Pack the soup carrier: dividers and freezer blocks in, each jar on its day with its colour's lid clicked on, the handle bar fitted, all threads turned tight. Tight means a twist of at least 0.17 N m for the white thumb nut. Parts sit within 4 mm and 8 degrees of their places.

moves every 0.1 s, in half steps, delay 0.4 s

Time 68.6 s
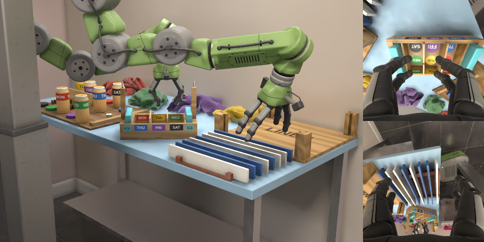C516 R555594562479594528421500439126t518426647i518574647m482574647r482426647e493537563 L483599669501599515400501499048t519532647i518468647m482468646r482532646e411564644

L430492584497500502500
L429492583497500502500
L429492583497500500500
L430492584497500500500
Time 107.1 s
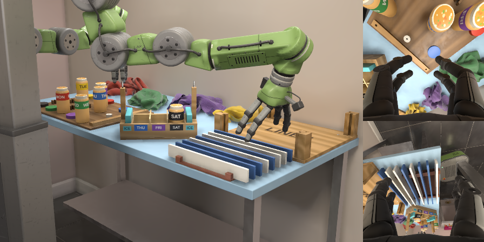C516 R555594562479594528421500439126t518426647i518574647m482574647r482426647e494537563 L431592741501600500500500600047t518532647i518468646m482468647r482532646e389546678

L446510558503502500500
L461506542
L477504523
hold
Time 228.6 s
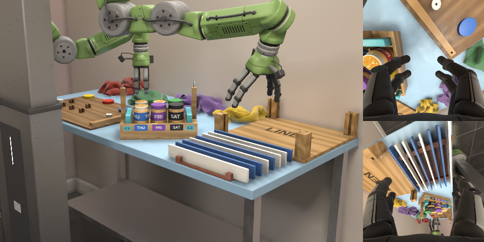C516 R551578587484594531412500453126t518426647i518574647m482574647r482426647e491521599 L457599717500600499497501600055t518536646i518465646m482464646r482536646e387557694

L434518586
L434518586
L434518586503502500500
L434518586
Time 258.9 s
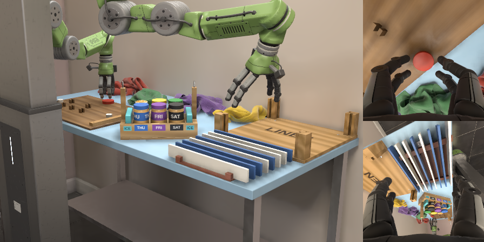C516 R551578587484594531412500453126t518426647i518574647m482574647r482426647e491521599 L411620788500600500501500600056t518536646i518464647m482464647r482536646e382557717

L501526502
L500528500
L499524498
L497518500
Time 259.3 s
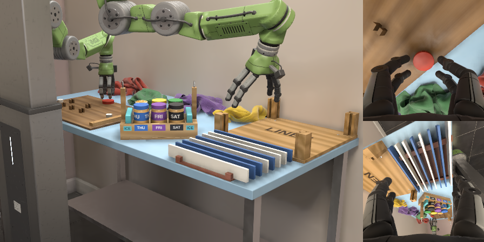C516 R551578587484594531412500453126t518426647i518574647m482574647r482426647e491522599 L411621788500600500501500600056t518536646i518464647m482464647r482536646e382558717

L497510500
L497502500
Lt500497500i500503500m500503500r500497500
Lt500495500i500505500m500505500r500495500
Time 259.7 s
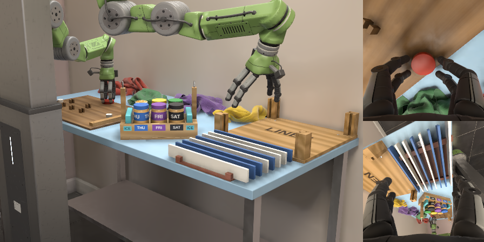C516 R552578587484594531412500453126t518426647i518574647m482574647r482426647e491521599 L412626788500600500501500600056t518536646i518464647m482464647r482536646e382558717

hold
Lt500495500i500505500m500505500r500495500
Lt500495500i500505500m500505500r500495500
Li500505500m500505500
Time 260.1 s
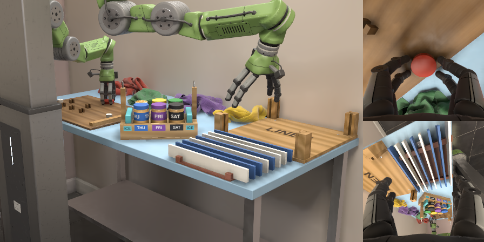C516 R551578587484594531412500453126t518426647i518574647m482574647r482426647e491522599 L412627788500600500501500600054t518535646i518465647m482465647r482535646e382558717

Lt500496500i500505500m500505500r500496500
Lt500501500i500501500m500500499r500499500
Lt500487497i500519495m500519495r500482495
Lt500474490i500537485m500536485r500465485
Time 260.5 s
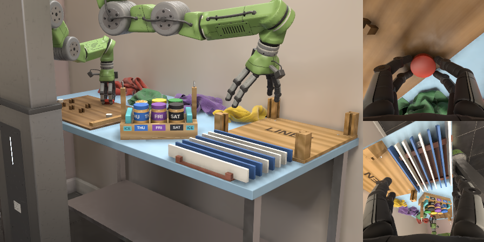C516 R551578587484594531412500453126t518426647i518574647m482574647r482426647e491522599 L412627788500600500501500600042t518529647i518470647m482470647r482529646e382558717

Lt500465483i500548474m500547475r500453474
hold
Lt499468485m500545476r500455476
Lr500456476
Le502486506
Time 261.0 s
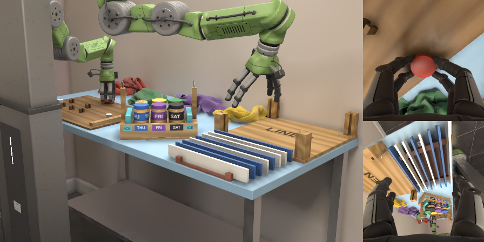C516 R551578587484594531412500453126t518426647i518574647m482574647r482426647e491522599 L412627788500600500501500600037t519526646i518473646m482473646r482526646e382558717

Le502486506
hold
hold
L497486500
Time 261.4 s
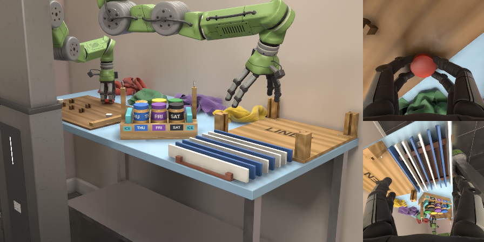C516 R551578587484594531412500453126t518426647i518574647m482574647r482426647e491521599 L412627788500600500501500600036t520525645i518473646m482474646r482525645e382558717

L498468497
L503456490
L510452476
L522452455
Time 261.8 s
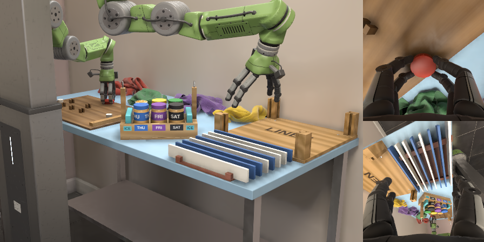C516 R551578587484594531412500453126t518426647i518574647m482574647r482426647e491521599 L412627788500600500501500600036t520525645i518473646m482474646r482525645e382557717

L531458434
L538462419497498500500
L542466411
L546470409
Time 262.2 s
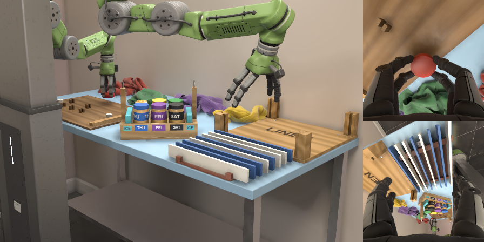C516 R551578587484594531412500453126t518426647i518574647m482574647r482426647e491521599 L414616783500600501501499600036t520525645i518473646m482474646r482525645e381557713

L544472407
L544474407500498500500
L544476407
L545478404497498500500
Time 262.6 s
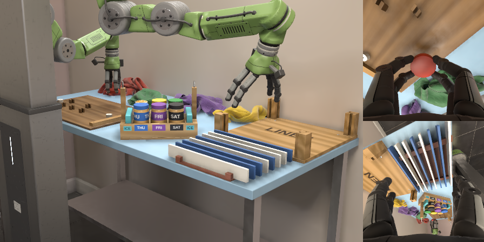C516 R551578587484594531412500453126t518426647i518574647m482574647r482426647e491522599 L422609766500600500500500600036t520525645i518473646m482474646r482525645e380558704

L545478404
Re502502499 L545480404e497488485
L546480406
L545482404497498500500i501546475m501545476r501456477
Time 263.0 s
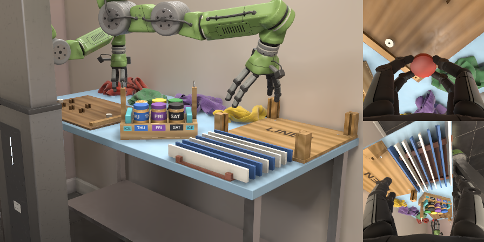C516 R551578587484594531412500453126t518426647i518574647m482574647r482426647e491522599 L433604746500600501499499600036t520525645i518473646m482474646r482525645e377558696

L545482404
L545480404499498498500i501546475m501545476r501456477
L544482403i501546475m501545476r501456477
L540488401i501546475m501545476r501456477
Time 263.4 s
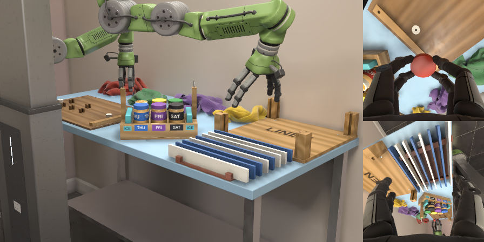C516 R551578587484594531412500453126t518426647i518574647m482574647r482426647e491522599 L444599723499600501498499600036t520525645i518473646m482474646r482525645e377556692

L537492400497498500500i501546475m501545476r501456477
L531498409i501546475m501545476r501456477
L527502420i501546475m501545476r501456477
L518504438i502546475m502545476r502456477
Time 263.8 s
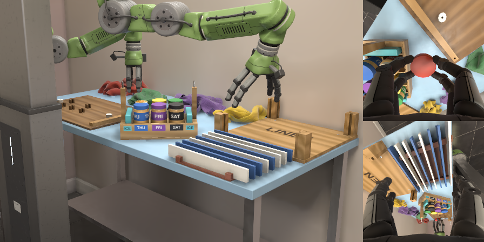C516 R552578587484594531412500453126t518426647i518574647m482574647r482426647e491522599 L454595702500600501497499600036t520525645i518473646m482474646r482525645e381556691

L510504459i502546475m502545476r502456477
L502504479i502546475m502545476r502456477
Li502546474m502545476r502456477
Li502546474m502545476r502456477
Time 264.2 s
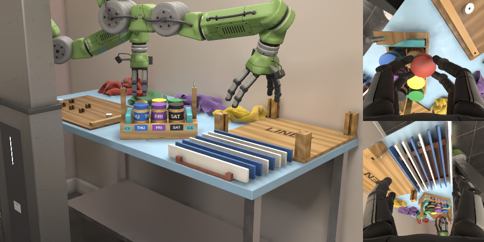C516 R552578587484594531412500453126t518426647i518574647m482574647r482426647e491522599 L460595686499600501497499600036t520525645i518473646m482474646r482525645e386556689

Li502546475m502545476r502456477
Li502546475m502544476r502456477
L498504501i502546475m502544476r502456477
L498510501500498497500i502546475m502545476r502456477
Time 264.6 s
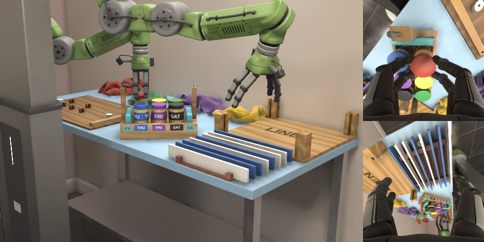C516 R551578587484594531412500453126t518426647i518574647m482574647r482426647e491522599 L461596683500600500496500600036t520525645i518473646m482474646r482525645e387556688

L496514501i502546475m502545476r502456477
L496514501500500497500i502546475m502545476r502456477
L497514500i502546475m502544476r502456477
L497514500i502546475m502544476r502456477
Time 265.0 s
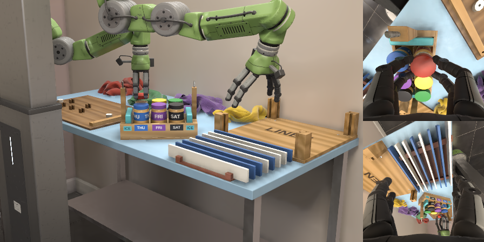C516 R552578587484594531412500453126t518426647i518574647m482574647r482426647e491522599 L461597683500600500496500600036t520525645i518473646m482474646r482525645e387557688

L497514500i502546475m502545476r502456477
L497514500i502546475m502545476r502456477
L497518500i502546475m502545476r502456477
L496524501i502546475m502544476r502456477
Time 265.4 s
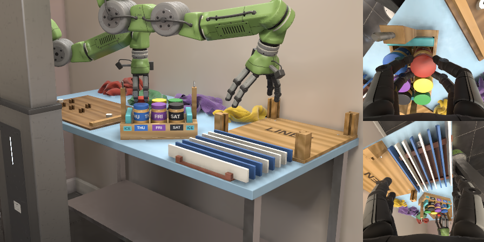C516 R551578587484594531412500453126t518426647i518574647m482574647r482426647e491522599 L460601683501600500496500600036t520525645i518473646m482474646r482525645e385558688

L496534501i502546475m502544476r502456477
L496540501
L495540503
L495536503
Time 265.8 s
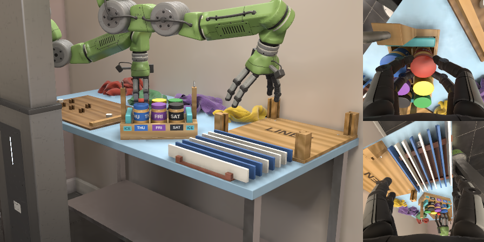C516 R551578587484594531412500453126t518426647i518574647m482574647r482426647e491522599 L461602683502600500496500600036t520525645i518473646m482474646r482525645e385559688

L495522503
L494508502
L494496502
L494486502
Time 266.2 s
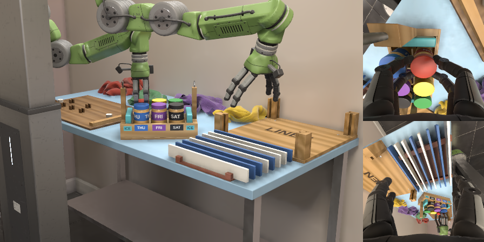C516 R551577587484594531412500453126t518426647i518574647m482574647r482426647e491522599 L461603682503600499496501600036t521525645i518473645m482475645r482525645e386559688

L494486502
L496490501
hold
hold
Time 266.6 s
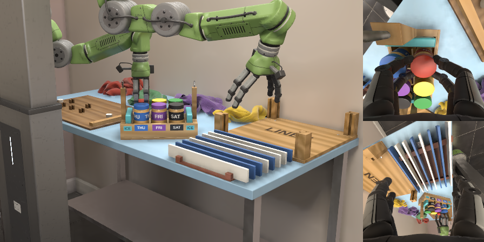C516 R552578587484594531412500453126t518426647i518574647m482574647r482426647e491522599 L461602683501600500496500600036t521525645i518473645m482475645r482525645e385559688

hold
L498502501t498473489i500539483m500537483r500463483
L498506501t498479493i500531489m500529489r500470489
L497506500t498483495i500526492m500524492r500475492
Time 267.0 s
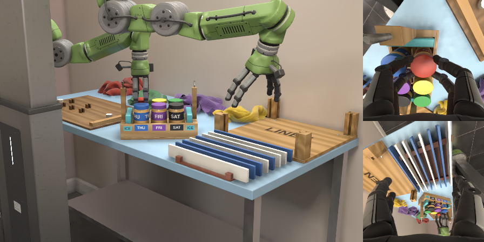C516 R551578587484594531412500453126t518426647i518574647m482574647r482426647e491522599 L460601683502600500496500600036t521525645i518473645m482475645r482525645e385559688

L497504500t498486496i500523493m500521493r500479493
Lt498487496i500520494m500518494r500481494
Lt498489496i500518495m500516495r500483495
Lt498490497i500516496m500514496r500485496
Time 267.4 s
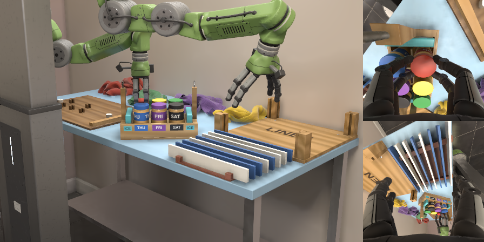C516 R552578587484594531412500453126t518426647i518574647m482574647r482426647e491522599 L461602683501600500496500600037t521526646i518473645m482474646r482525646e385559688

Li500515496m500513496r500486496
Lt499493498i500511497m500510497r500489497
Lt500497499i500504499m500503499r500496499
Lt500501500i500499500m500499500r500499500
Lt500501500i500499500r500501500
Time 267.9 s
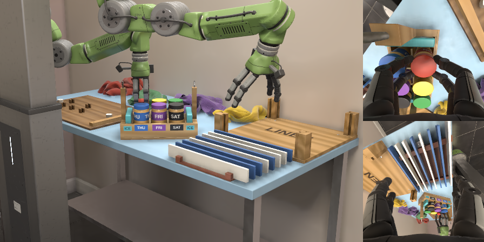C516 R552578587484594531412500453126t518426647i518574647m482574647r482426647e491522599 L461602683502600500496500600038t520527646i518473646m482474646r482527646e385559688

Lt500502500i500499500m500499500r500501500
Lt500502500i500498500m500498500r500502500
Lt500503500i500497500m500497500r500502500
Lr500502500
Lm500498500
Li500498500m500498500
L497500500
hold
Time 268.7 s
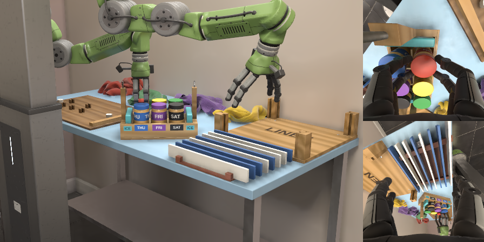C516 R552578587484594531412500453126t518426647i518574647m482574647r482426647e491522599 L461603683501600500496500600047t521531646i518469646m482470646r482530646e385559688

hold
L497486500
L497470500
L495456503500498500500t499500500i500501500
L493452510500494500500t498498501i500501501m500501501r500498501
L489458523500488500500t498496501i500504501m500504501r500496501
L481472536500484500500
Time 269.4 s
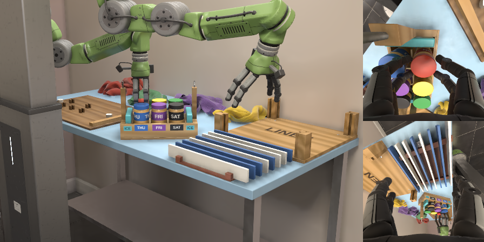C516 R552578587484594531412500453126t518426647i518574647m482574647r482426647e491522599 L461602683501600500496500600048t521532646i518468646m482469646r482531646e385559688

L471490545500478500500t499496500i500505500m500504500r500496500
L460508551501474502500i500501500m500501500r500499500
L449526549501468502500t500492498i500509498m500509498r500490498
L438542544500466500500t500499500i500502500m500502500r500499500
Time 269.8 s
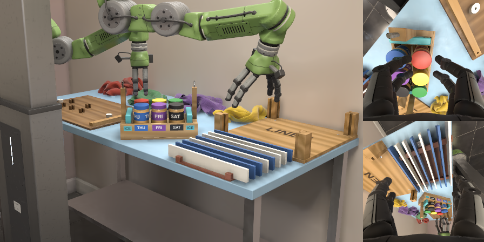C516 R552578587484594531412500453126t518426647i518574647m482574647r482426647e491522599 L459592686502600500490500599044t519529647i518469646m482471646r482529647e385555689

L432552536500464500500i500502500
L430558530500464503500
L429564524500464503500
L427566522500464500500
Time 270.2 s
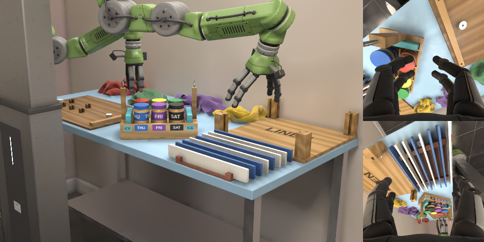C516 R552578587484594531412500453126t518426647i518574647m482574647r482426647e491522599 L450595697501600500469500595033t518523646i518475646m482476646r482523646e375559690

L434562517500466500500
L442554514501472502500
L455540510503478500500
L467528506502486499500
